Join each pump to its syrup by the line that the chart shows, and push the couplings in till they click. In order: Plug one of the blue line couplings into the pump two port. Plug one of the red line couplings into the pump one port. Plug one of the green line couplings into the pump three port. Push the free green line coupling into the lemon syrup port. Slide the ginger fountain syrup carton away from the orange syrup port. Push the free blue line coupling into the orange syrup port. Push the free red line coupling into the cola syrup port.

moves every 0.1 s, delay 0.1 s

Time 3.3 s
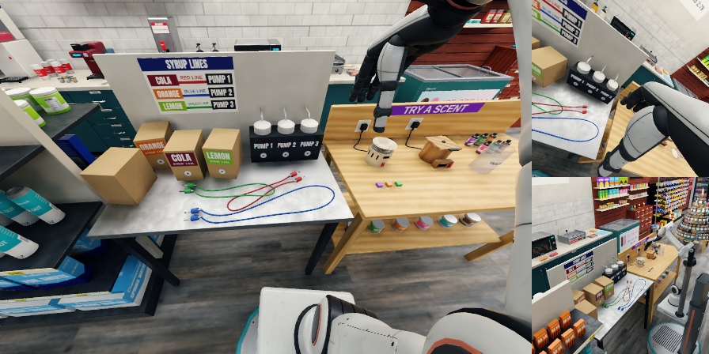C545 R561549357500600499506501600136t521485675i530648677m506649678r482650673l460647646e533535239

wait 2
Ri501500500m501500500r500485502l500497502
Ri503500500m502500500r501441491l502469509
Rm503500500r502417458l509424494
Ri502501500r503432425l510415454
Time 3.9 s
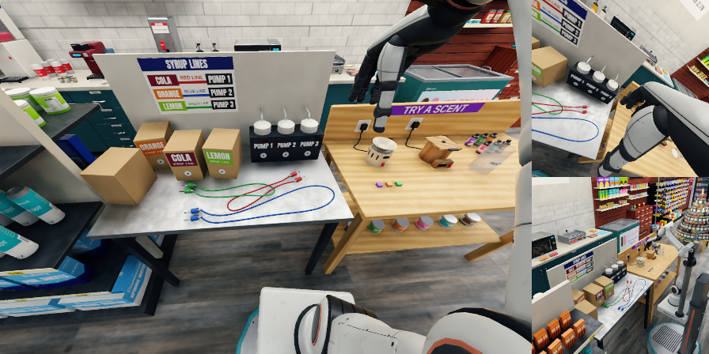C545 R561549357500600499506501600136t521485675i532648677m507649678r483605669l462624654e533535239

Rr502471436l506449436
Ri501500500r501495468l501487453
Rr501500493l500502483
Ri500499500r501500498l501502492
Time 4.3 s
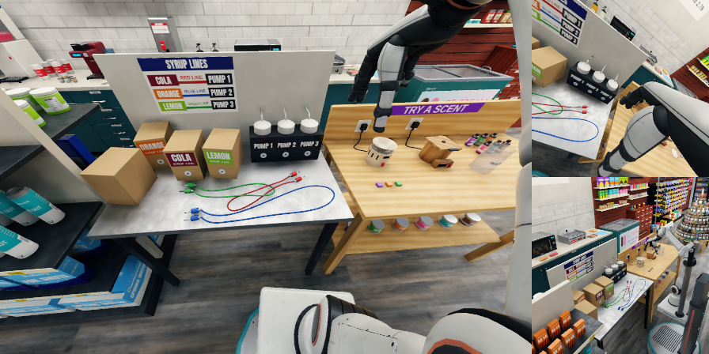C545 R561549357500600499507501600136t521484675i533647677m509649678r485556596l469554591e533535239

R500499500t500506502i500494501m500494500r500501498l501501495
R500497500t500511501i500490500m500488500
R501496500t500511501i501494499m500488500
R501498499t500511500m500488500
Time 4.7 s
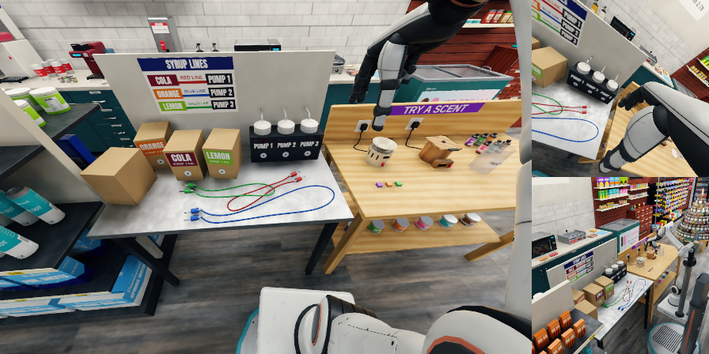C545 R561548357500600499506501600123t522493677i533636680m509640678r486557594l470555585e533535239

Rt500511500i500494499m500488500
Rt500512500i500490500m500488500
R500500500t500511500i500490500m500488500
Rt500511500i500489500m500488500
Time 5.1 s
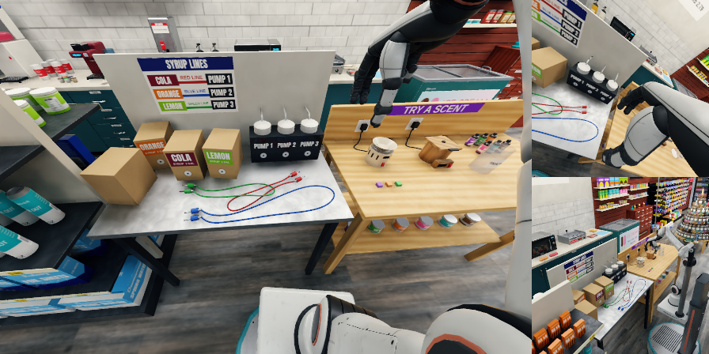C545 R561548357500600499506501600097t522507677i534627678m509625678r486557594l470555585e533535239

Rt500510500i500489500m500488500
Rt500509500i500489500m500488500 B501501500
Rt500509500i500488500m500488500 B506507500
Rt500509500i500488500m500488500 B515518500
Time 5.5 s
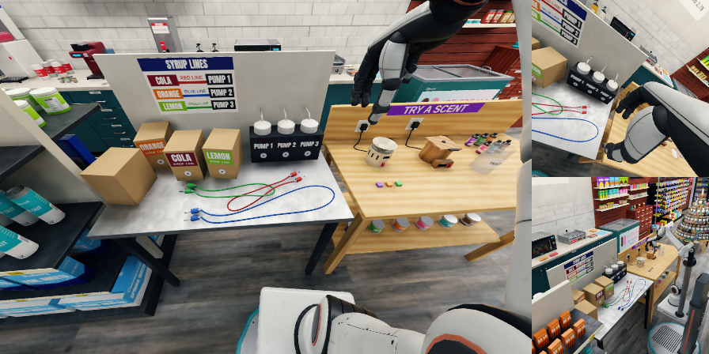C545 R561548357500600499506501600070t522520677i534613678m509609678r486557594l470555585e533535239

Rt500509500i500487500m500488500 B525529500
Rt500510500i500487500m500494500 B531536500
Rt500510500i500493500m500495500 B533538500
Rt500510500i500495500m500497500 B531535500
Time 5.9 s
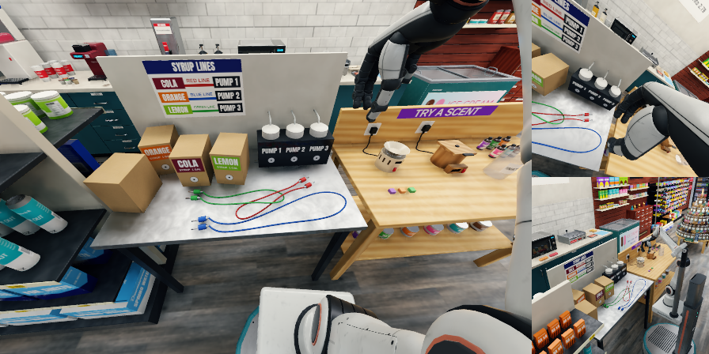C545 R561548357500600500506500600043t521532677i534596679m509596678r486557594l470555585e535535237

Rt500508498i499494498m500493498r500500499l500500498 B524528500
Rt500501500i500498500m500499500r500500501l501500500 B515517500
Rt500503500i500498500m500499500r500500501
Rt501515496i499493498m500494498r500501497l500501498
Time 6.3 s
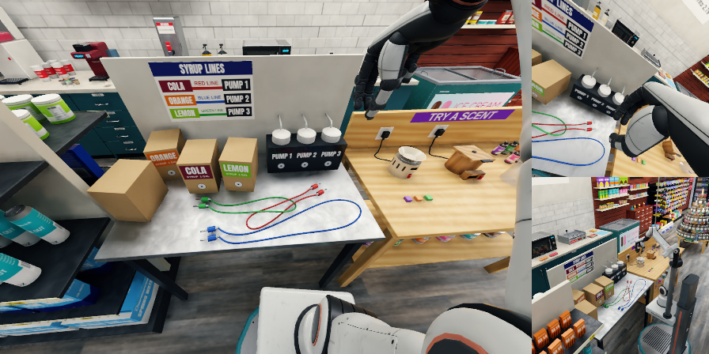C545 R561548357500600499506501600031t522539676i533592678m509592677r486557594l470555584e534535238

Rt500501500i500501500m501500500r500500499l500501500
Rm500503501r500500501l500500501
hold
hold
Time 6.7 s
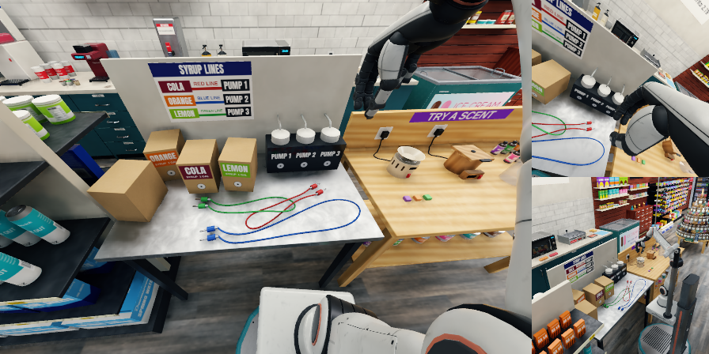C545 R561548357500600499506501600029t522542676i533592678m509592678r486557594l470556585e533535239

hold
R500501500
R500507500e500507500
R501515500e500516500
R501521499e500521500
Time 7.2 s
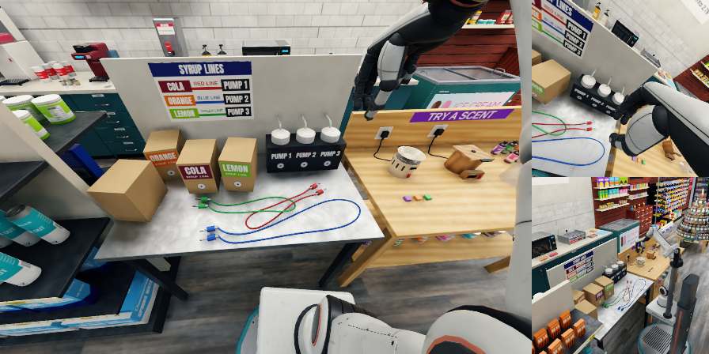C545 R561548357500600499506501600031t521541676i534592678m509593678r486557594l470556585e533535239

R500521499e500522500
R500517500e500519501
R500509500e501511501
hold
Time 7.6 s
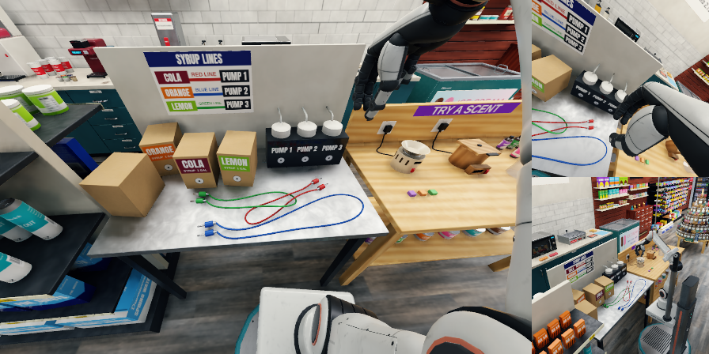C545 R561548357500600499506501600031t521541676i534592678m509593678r486557594l470556585e533535239

hold
hold
hold
R499501500
R490506499498499500500
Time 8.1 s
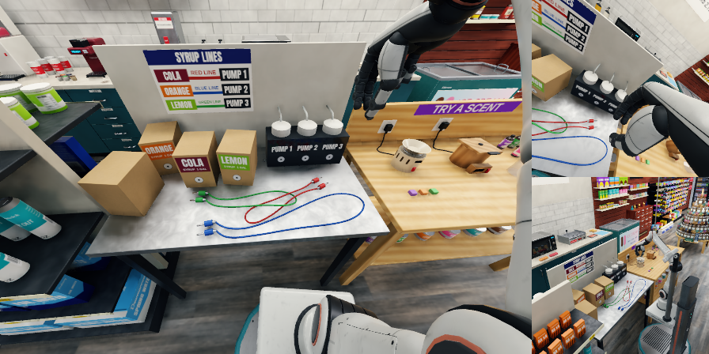C545 R561548357500600499506501600031t521541676i534592678m509593678r486557594l470556585e533535239

R478512498496498500500
R466519498495497501500
R457524497493496501500
R452527496492496501500
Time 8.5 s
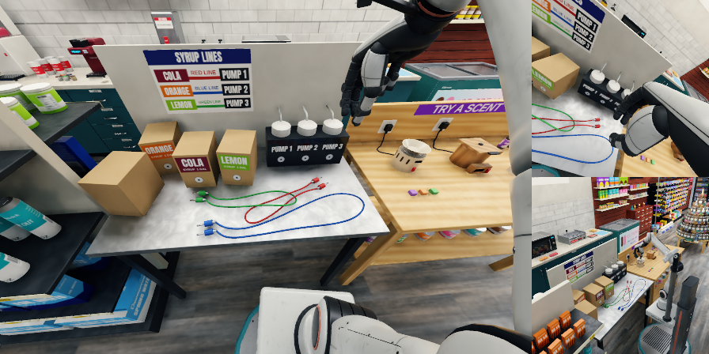C545 R551553356500600494504506600031t521541676i534592678m509593678r486557594l470556585e535535237

R449529496493496501500
R449530496493496500500
R450531495494497500500
R451532494495497500500
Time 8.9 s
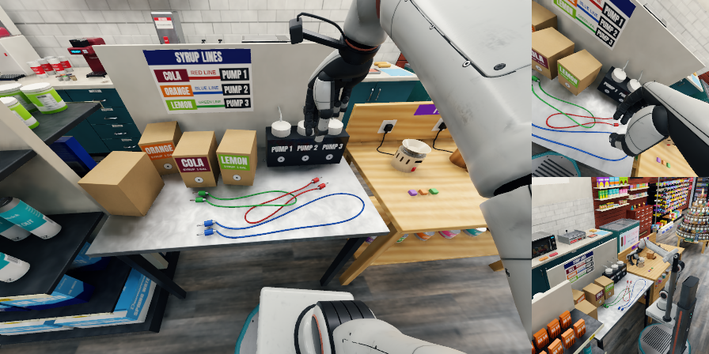C545 R529566353501599483498517598031t521541676i534592678m509593678r486557594l470556585e541535236

R452532492496496500500
R451533492498497501500
R452534491499497501500
R453536490499497501500
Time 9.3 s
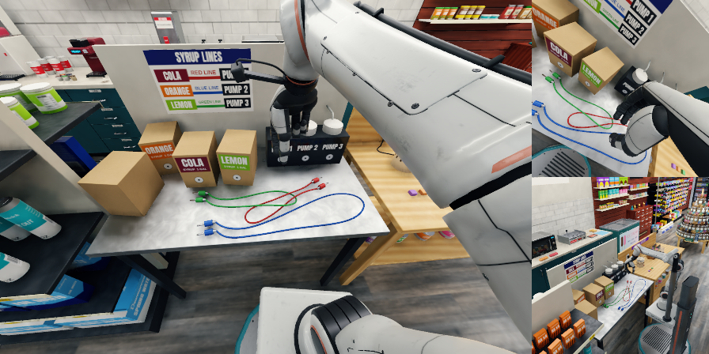C545 R507580350504597477494523597031t521541676i534592678m509593678r486557594l470556585e546535238

R454536489500497501500
R455537488501498502500
R457536487502498503500
R458538486503497504500
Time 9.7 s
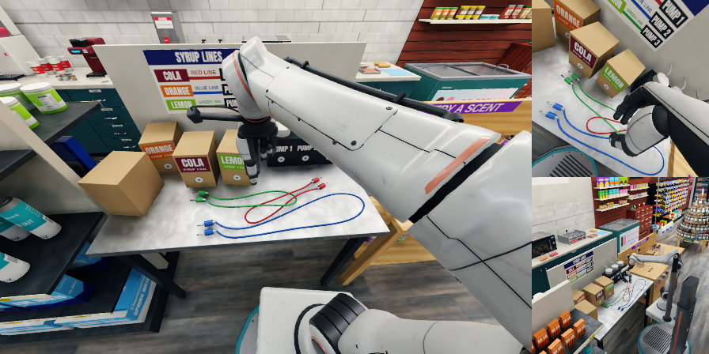C545 R487596345506597477490523597031t521541676i534593678m509593678r486557594l470556585e549534242

R459538485505497506500
R462540482507497508500
R465542480509497510500
R471542482509497511500
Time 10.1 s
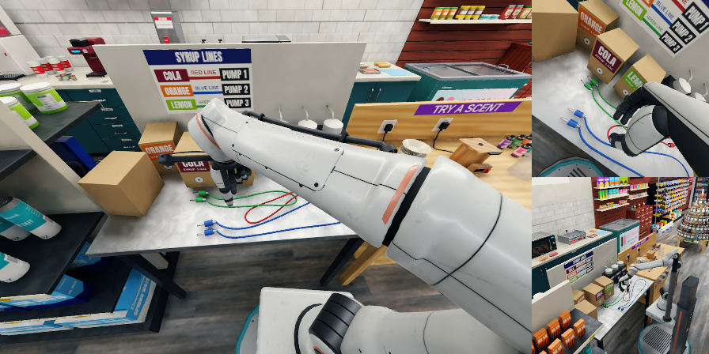C545 R468614338502599484483516597031t521541676i534593678m509593678r486557594l470556585e551534245

R476543483508497511500
R486538488506498509500
R494532493503499506500
R499517498501499504500
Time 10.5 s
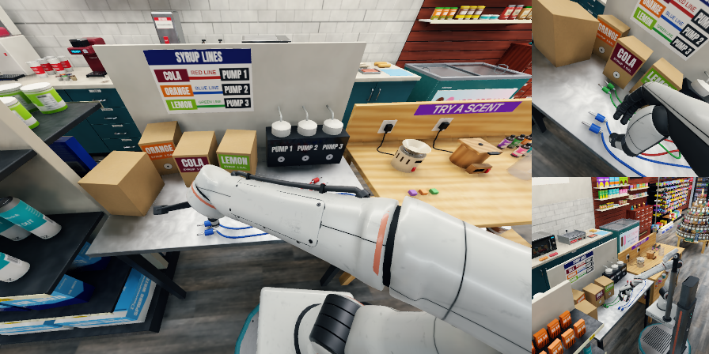C545 R456633331490599495478502597031t522540676i534593678m509593678r486557594l470556585e554535245

R501506500
hold
hold
hold
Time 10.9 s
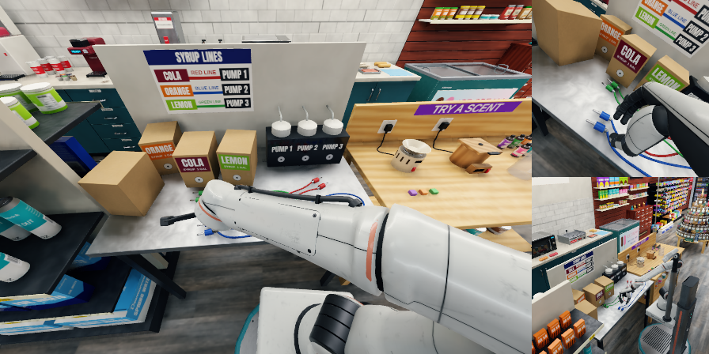C545 R456637331487599496476501597031t522540676i534593678m509593678r486557594l470556585e554535245

hold
R502499501
R502498501
hold
hold
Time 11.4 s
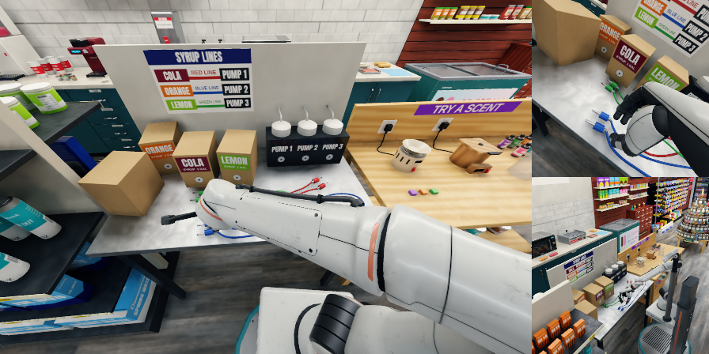C545 R456637331487599496477501597031t522540676i534593678m509593678r486557594l470556585e554535245

hold
R496507499
R490514498
R486518497501500500500
R486520497
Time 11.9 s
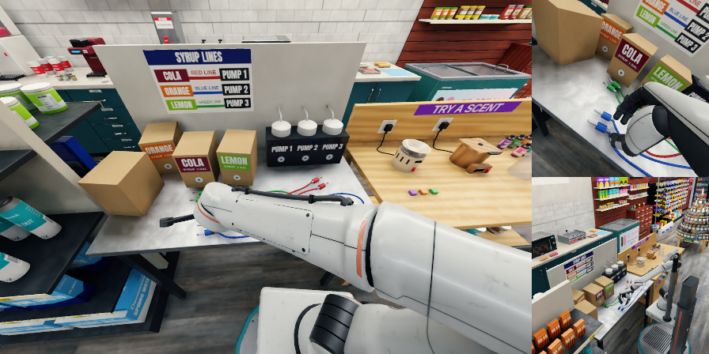C545 R454640331487599496477501597031t522540676i534593678m509593678r486557594l470556585e552534247

R491522498
R495522500
R498517501500499501500
R500512502
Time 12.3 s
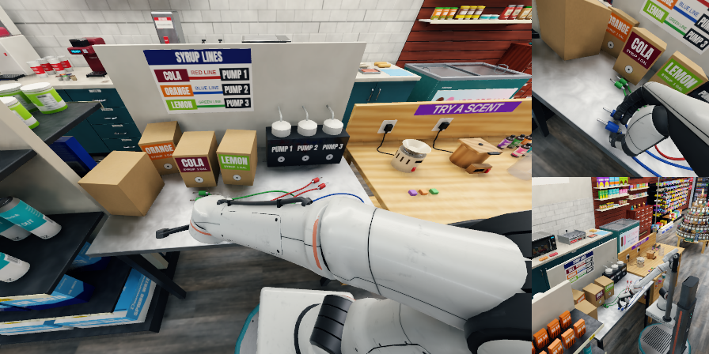C545 R449650330487599497477500597031t522540676i534592678m509593678r486557594l470556585e545533253

R502506502
hold
Rm501503501
R501504500i500503500
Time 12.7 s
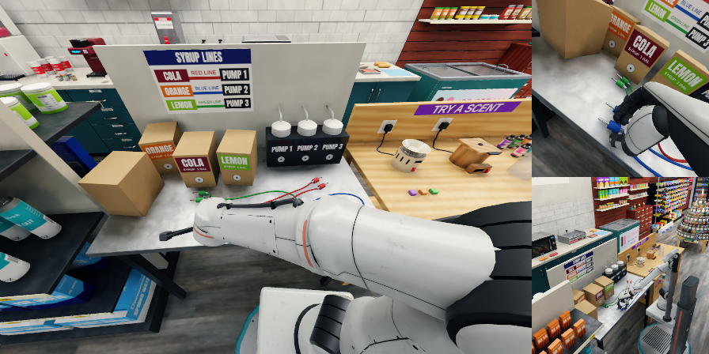C545 R448652331486599497476499597029t522540676i533591678m509590677r486557594l470556585e543533254

Rt500503500i500499500m500500501
R501502500t500505500i500497500m500498501
R501501500t500505500m500498501
Rt500504500i500497501m500497501
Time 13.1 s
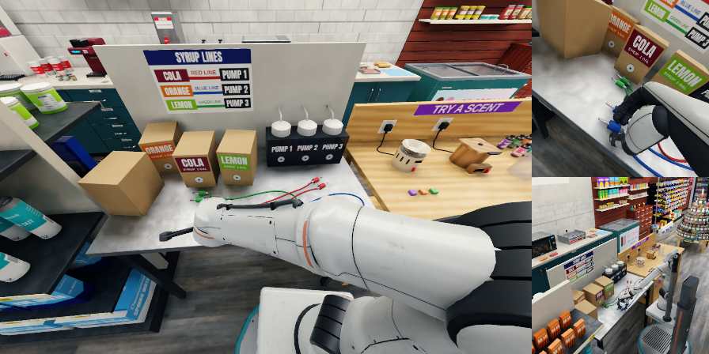C545 R449652331486599498476499597025t522543676i533589678m509589677r486557594l470556585e543533254

Rt500504500i500497500m500496500
Rt500504500i500496500m500496500
Rt500499500i500499500m500496500
R501500500t500505498i500498499m500499499r500500499l500500499
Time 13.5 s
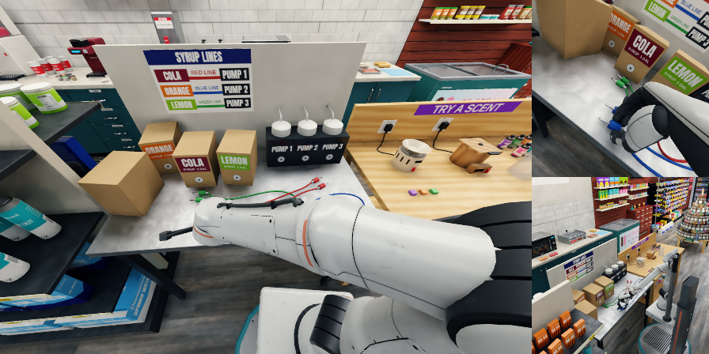C545 R449652331487599497476499597018t522547677i533586678m509585677r486557594l470556585e543533254

Rt501515495i499493497m500495497r500500496l501500497
R501500499t502524492i498489496m499491496l501501496
Rt502524492i498488496m499490496r500500496l501501496
Rr500500496l501501496
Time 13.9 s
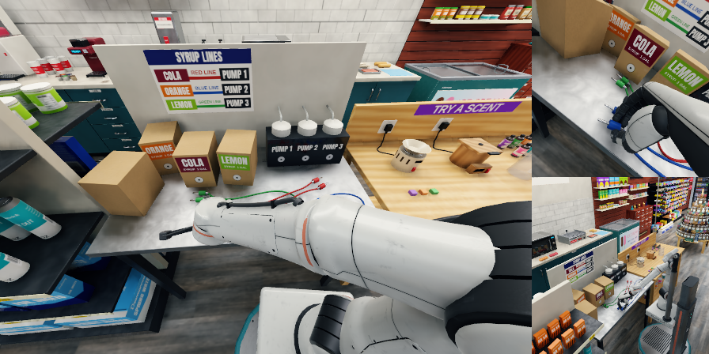C545 R449652331487599497476500597014t521549676i534585677m509583676r486557591l470556582e543533254

Rt503523492r500500496
Rt502517495i499491498m500494498r500501496l500501497
Rt502516495i499492498m500495498r500501496l500501497
R501497500i498491497r500501496l500501497
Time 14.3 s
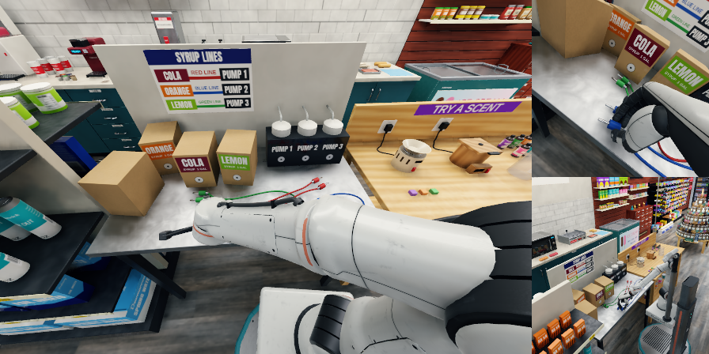C545 R449652330487599497476500597013t521550676i534585678m508583677r486557586l470557578e543533254

R502489501500501500500m500493497r500501496l500501497
R503479503500502499500
R510470510498508497500t502518494i499490497r499502498l500501498
R519467517497514495500r499502498
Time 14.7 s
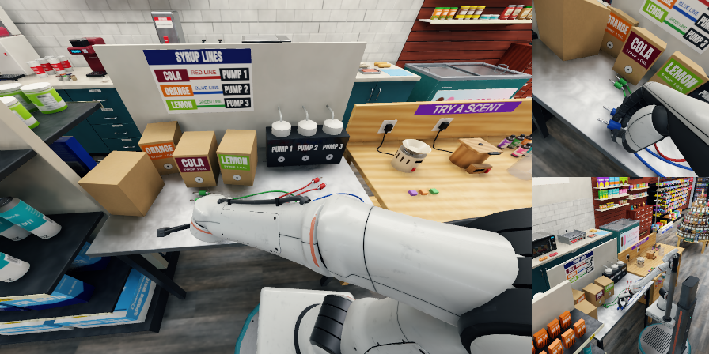C545 R449647331487599497477500597013t521550676i533585678m509583677r486559581l469559574e545533252

R532473523497519496500t502520494i498489497m500492497
R544482528497523497500t502523492i498488496m499490496r500502499
R551491529498524499500t503524492i498487496
R552497528499524499500m499489495
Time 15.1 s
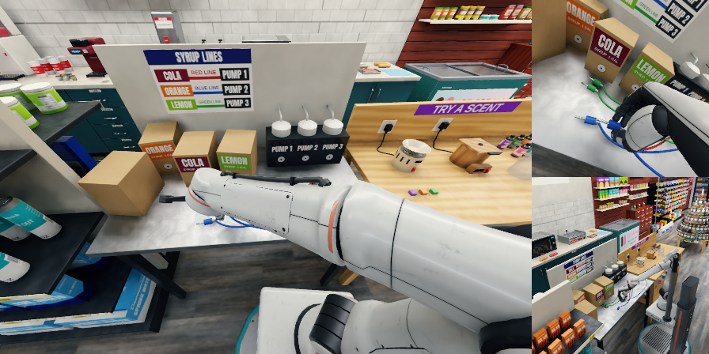C545 R462636341491599495505505600013t521550676i534585678m509583677r486561580l469560573e547533250

R553499527500524499500
R552500527500524500500
R554501526501524500500
R554501527501524499500
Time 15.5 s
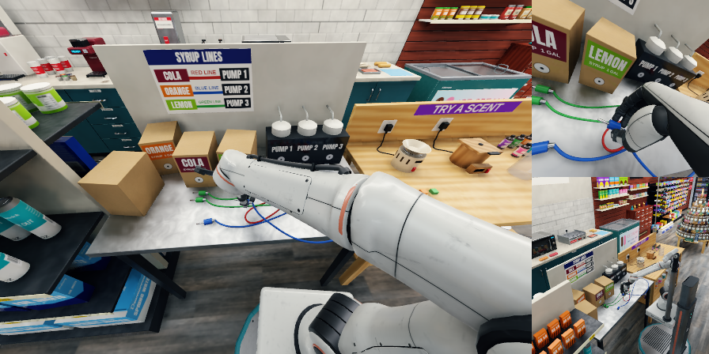C545 R484635353487599497540508591013t521550676i534585678m508583677r486561580l469560573e546533248

R554500526501524499500
R553500526501524499500
R553501526501525499500
R553501526501525499500
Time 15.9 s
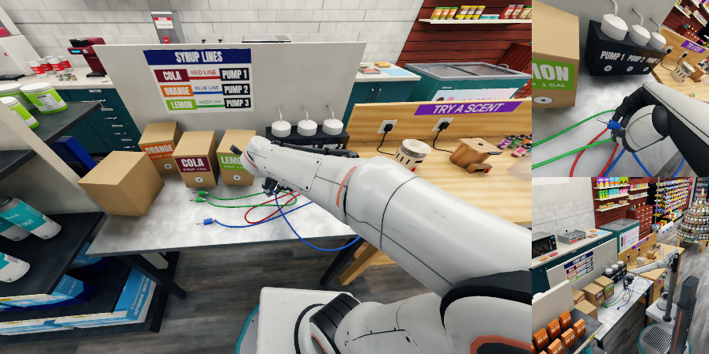C545 R508635365485599502570509571013t521550676i534585678m508583677r486561580l469560573e542533250

R553501526501524499500
R553502527501524499500
R552504528501524499500
R550507529501523499500
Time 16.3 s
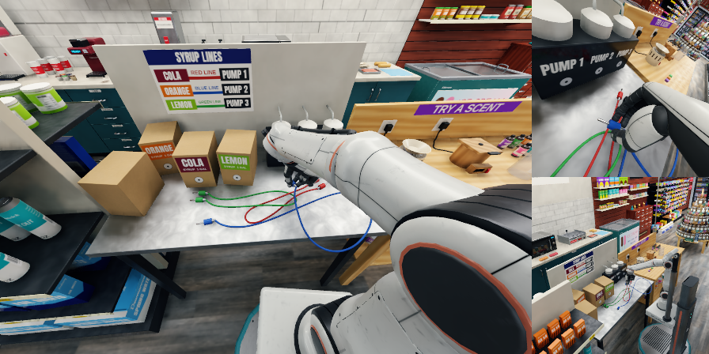C545 R530636377486599508590510542013t522550676i534585678m508583677r486561580l469560573e538533260

R544512530501520498500
R536516531501517498500
R522513529501511498500
R511507524501506499500
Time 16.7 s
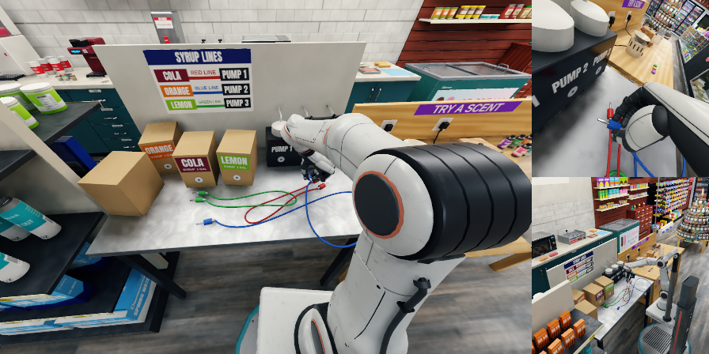C545 R549641390489599512599510513013t522550676i534585678m508583677r486561580l469560573e537536278

R504502514
hold
R500499499501500499500t502522493m500491496l500500499
R500500499t502517495i498490497m500493497
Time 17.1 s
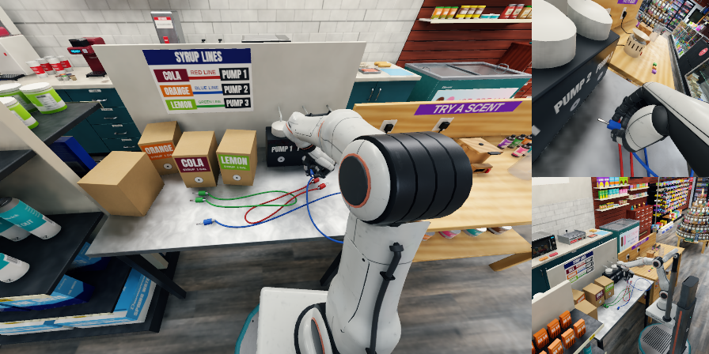C545 R552643397490599512599509508013t522550676i534585678m508583677r486561580l469560573e536538286

R500500501
R499498508500503500500
R498497517500506500500
R497498524499507499500t502519494i498489497m499492497
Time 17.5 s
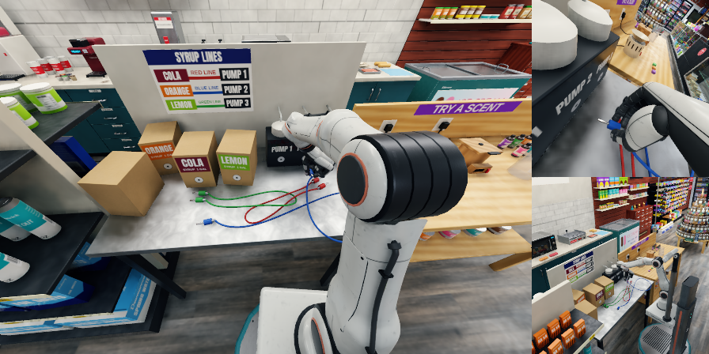C545 R551643399491599513599508506013t522550676i534585678m509583677r486562579l468560572e536539288

R497498526499506499500t502522493i498488496m499491496
R497498522500503500500t502524491i497486495m499489495
R499499516t503526491m500488495
R500499510501500500500
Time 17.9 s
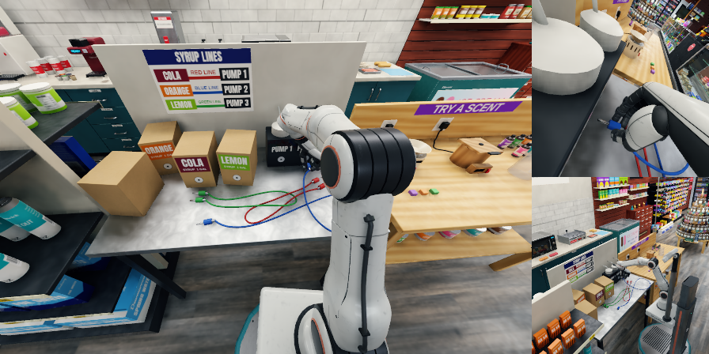C545 R550642409493599512600507497013t521550676i534585678m508583677r486562579l468560572e534544299

R500499506t502523492i498487496m500490496
R499498504t502518495i499489497m499492497
R500498504
R500498504t502519494
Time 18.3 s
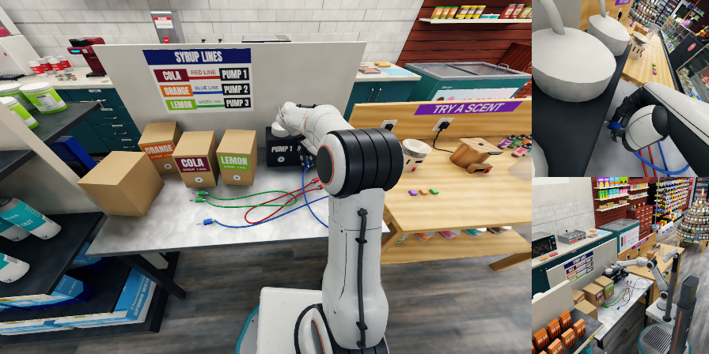C545 R550642413493599513600507497013t521550676i534585679m509583678r486562579l468560572e534546302

R499497505t502522493i497487496m500490496
R499498504t502524491i497486495m500489495
R500498504t502527490i497484494m499487494
R500499505
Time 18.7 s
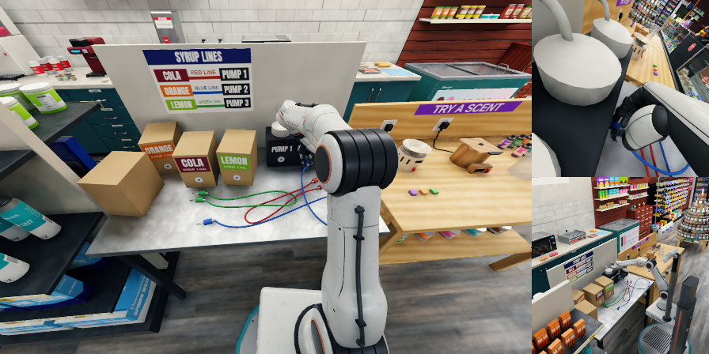C545 R550642415493599513600507497012t522550677i534585679m509583678r486562579l468560572e533547304

R500499505
hold
hold
R500499500
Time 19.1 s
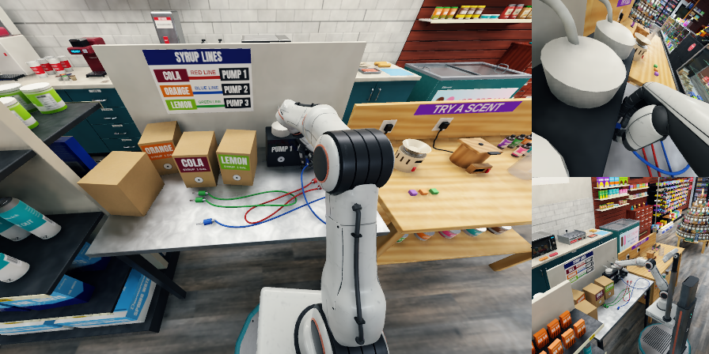C545 R550642417493599513600507497012t521551677i534585679m508582678r486562579l468560572e533548305

hold
R500499500
R499499503
R499499506501501501500
R498498507
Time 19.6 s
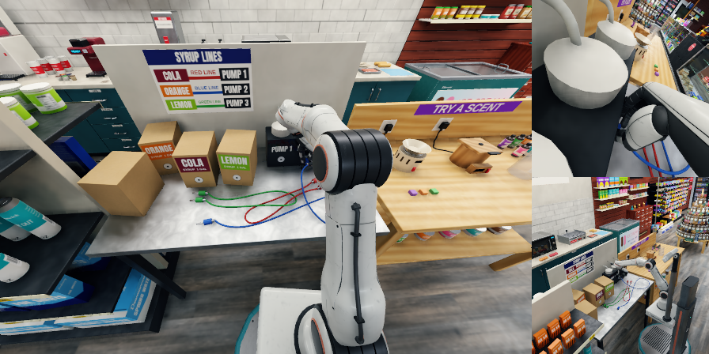C545 R549642418493599513600507496012t521551676i534585679m508583678r486562579l468560572e533549306

R498498507500501500500
R497499508
R497499510
R498499511
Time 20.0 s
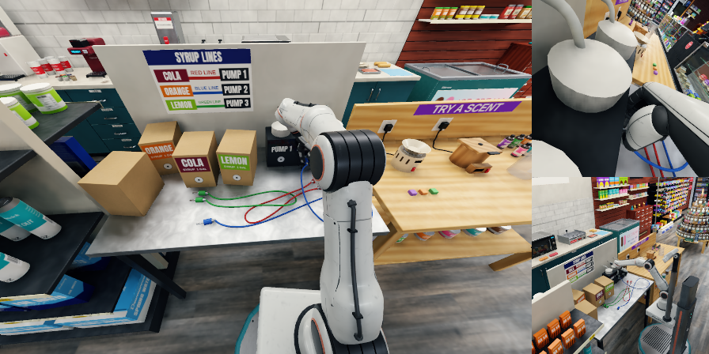C545 R549642419493599512600507493012t519551676i534585678m508583678r486562579l468560572e533551309

R498499509
R498498508
R498499507
R498499507
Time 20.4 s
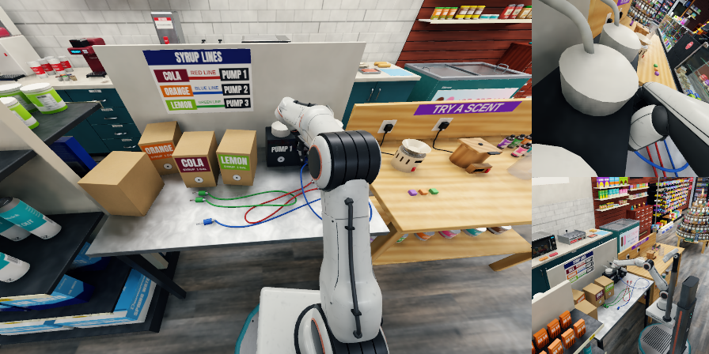C545 R549642422493599512600507494012t519551676i534585678m508583678r486562579l468560572e533552311

hold
R499499504501498500500
R499499500
R500500498501498501500
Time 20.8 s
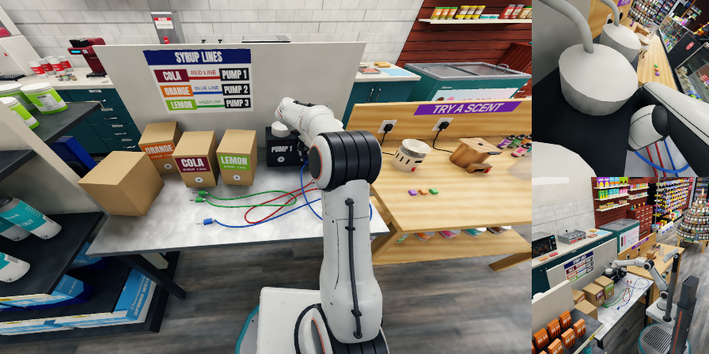C545 R549642421494599513600507494012t519551676i534585678m508583678r486562579l468560572e533552310

R500500497501498501500
hold
R500500498500499500500
hold
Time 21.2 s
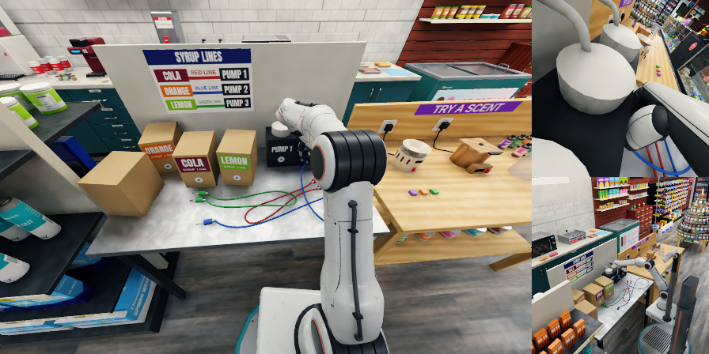C545 R549642421493599513600508497012t521551676i534585678m508583678r486562579l468560572e533550308

hold
R500500499t503523492i497487496m500489496r500499501l501499501
R500498498t502510496i498495498m501497498r499500504l501498505
R501490492500501500500t501495499i499504499m501507499r500495508l501497509
R502480484500503500500t500490500i500507499m500510500r500498507l501498507
R502473476500511499500t499487501i500508500m500510501
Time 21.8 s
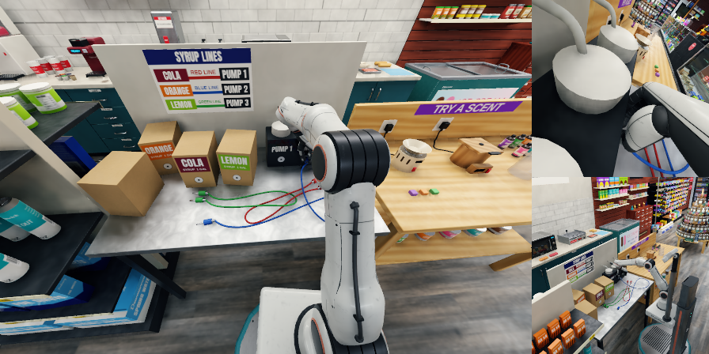C545 R550639418493599513600508495015t522550675i533586677m509586677r486558586l469556579e533550307

R500474472499519498500t500493501m500504501r500500503l501500502
R497481472499525497500i500501500r500500503l500500502
R496489474499528497500r500500503l500500502
R496495475498529498500r500500503l500500502
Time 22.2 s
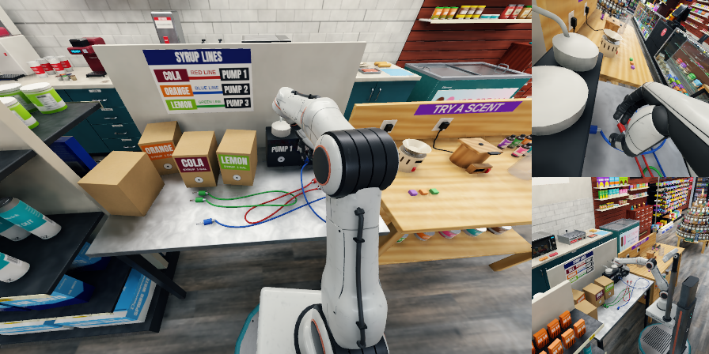C545 R550629407501599515594505466032t521540676i534593678m509593678r486558590l469556582e532547303

R496498476497529498500
R497503477497528498500r500499502l501499501
R497509480497526498500l501499501
R498517485497519499500
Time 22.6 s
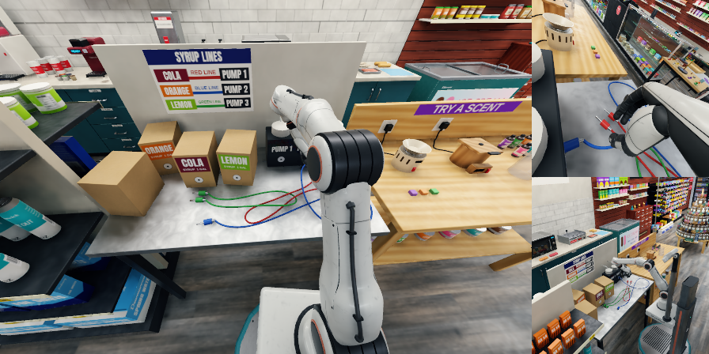C545 R548629397510599511571501430032t521540676i534593678m509593678r486557593l470555584e531550307

R499523491498511500500
R501517495
hold
hold
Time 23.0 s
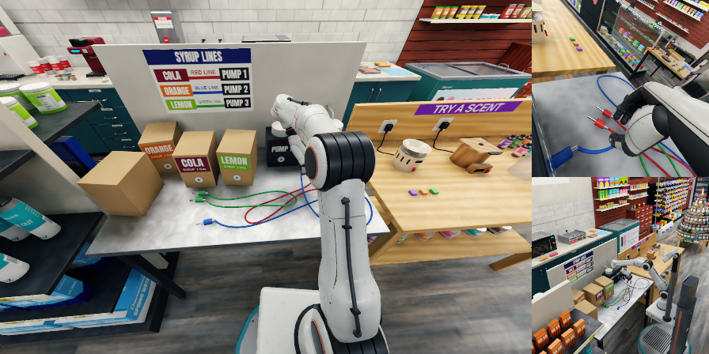C545 R548637393512599508560499420032t521540676i534593678m509593678r486557593l470555585e531553311

hold
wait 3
R500499498
hold
hold
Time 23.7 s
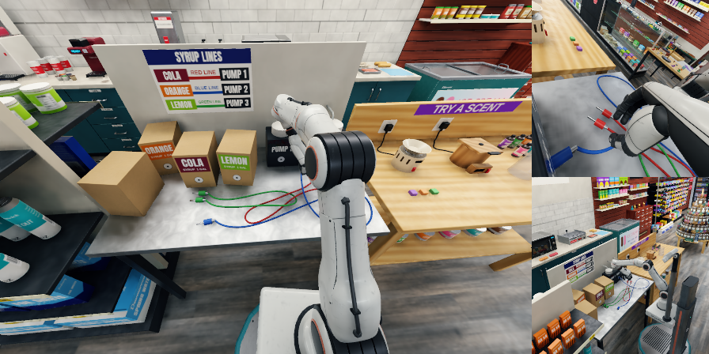C545 R548637393512599508560499420032t521540676i534593678m509593678r486557593l470555585e531553311

hold
R507506500500502500500
R513512502500503500500
R517517503500503500500
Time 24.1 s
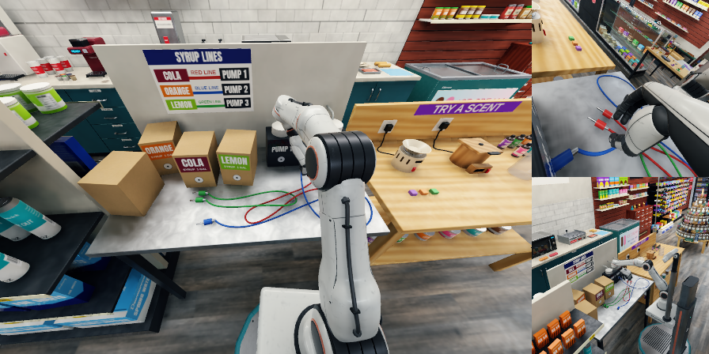C545 R550639393512599507559499419032t521540676i534593678m509593678r486557593l470555585e532553312

R517518503501503500500
R512520501501502500500
R506521500500501500500
R502517499
